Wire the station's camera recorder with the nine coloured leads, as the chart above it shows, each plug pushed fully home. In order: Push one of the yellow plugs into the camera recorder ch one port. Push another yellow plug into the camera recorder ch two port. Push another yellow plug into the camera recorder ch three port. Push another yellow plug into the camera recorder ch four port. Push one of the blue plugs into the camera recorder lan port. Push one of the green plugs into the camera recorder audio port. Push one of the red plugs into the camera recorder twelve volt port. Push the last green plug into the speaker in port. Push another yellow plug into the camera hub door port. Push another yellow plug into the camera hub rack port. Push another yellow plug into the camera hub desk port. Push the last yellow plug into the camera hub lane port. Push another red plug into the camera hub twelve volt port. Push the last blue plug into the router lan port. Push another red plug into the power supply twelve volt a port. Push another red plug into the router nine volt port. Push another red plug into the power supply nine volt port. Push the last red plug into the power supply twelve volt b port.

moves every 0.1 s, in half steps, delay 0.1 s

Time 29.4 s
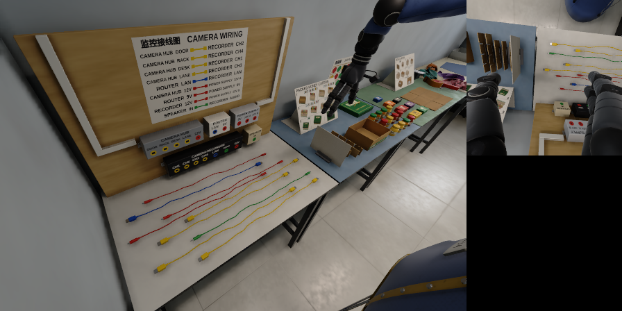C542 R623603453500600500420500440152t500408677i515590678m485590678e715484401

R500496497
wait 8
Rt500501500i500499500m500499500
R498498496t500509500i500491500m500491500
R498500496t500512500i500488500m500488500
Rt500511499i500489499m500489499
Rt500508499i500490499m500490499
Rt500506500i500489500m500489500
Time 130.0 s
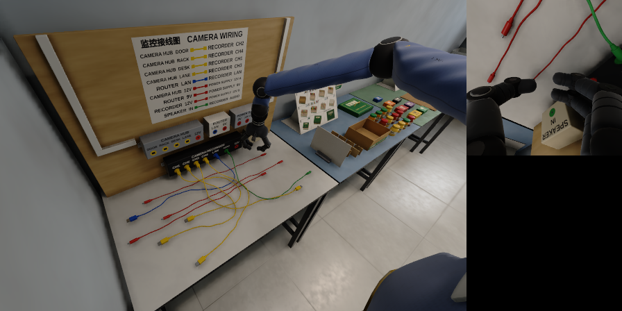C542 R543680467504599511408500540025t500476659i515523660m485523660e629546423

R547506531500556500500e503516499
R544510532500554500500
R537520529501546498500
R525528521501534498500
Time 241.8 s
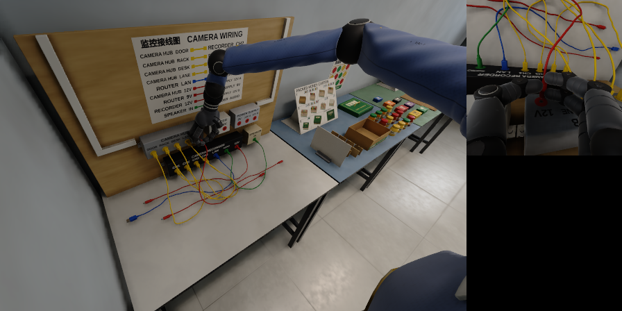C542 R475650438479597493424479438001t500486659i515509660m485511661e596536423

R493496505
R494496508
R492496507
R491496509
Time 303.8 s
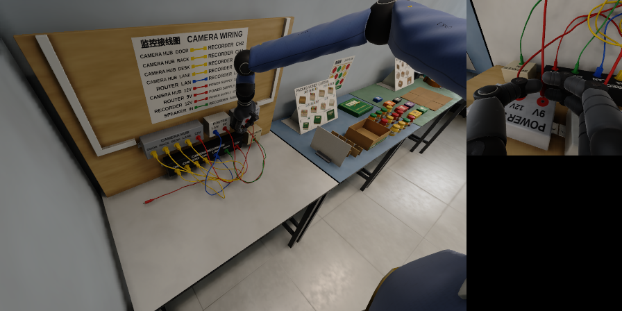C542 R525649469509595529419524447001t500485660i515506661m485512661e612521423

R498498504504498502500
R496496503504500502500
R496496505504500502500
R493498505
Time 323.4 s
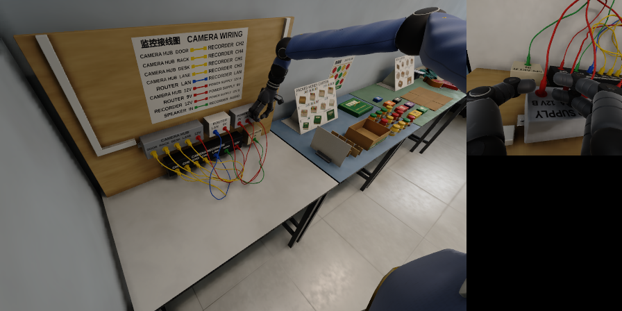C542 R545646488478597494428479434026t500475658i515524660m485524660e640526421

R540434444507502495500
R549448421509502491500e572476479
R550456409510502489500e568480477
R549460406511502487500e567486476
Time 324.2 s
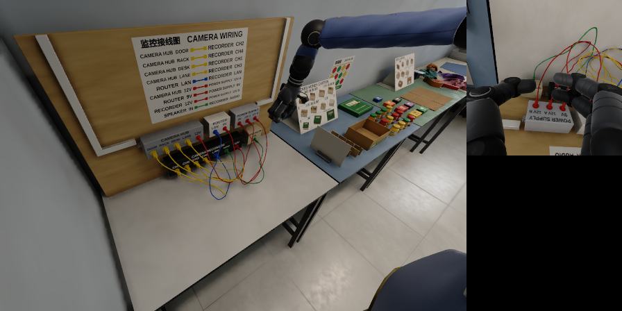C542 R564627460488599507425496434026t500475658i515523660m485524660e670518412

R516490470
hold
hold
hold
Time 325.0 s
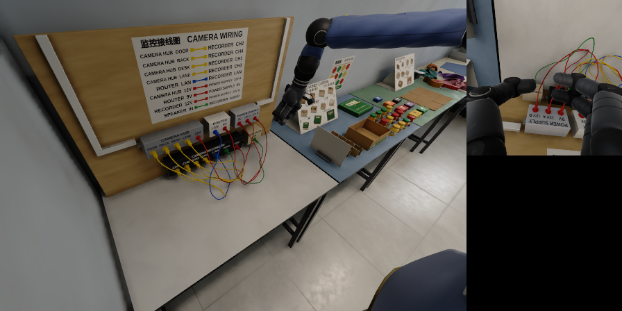C542 R568625453492599509425500434026t500475658i515523660m485524660e674518410

hold
hold
hold
hold
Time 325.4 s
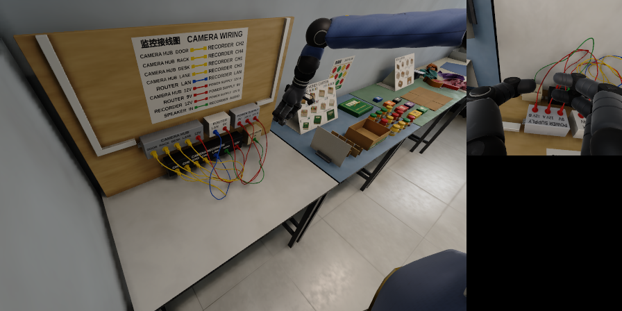C542 R568625453492599509425500434026t500475658i515523660m485524660e674518410

hold
hold
hold
hold
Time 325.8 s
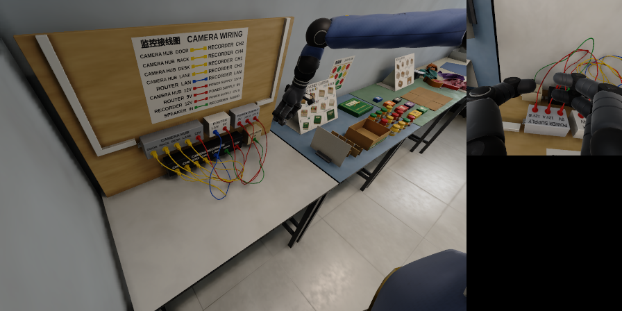C542 R568625453492599509425500434026t500475658i515523660m485524660e674518410

hold
hold
hold
hold
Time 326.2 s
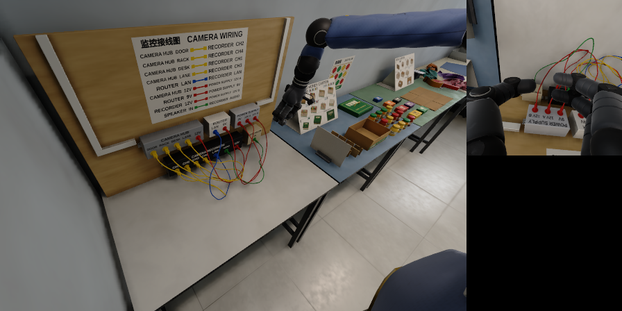C542 R568625453492599509425500434026t500475658i515523660m485524660e674518410

done
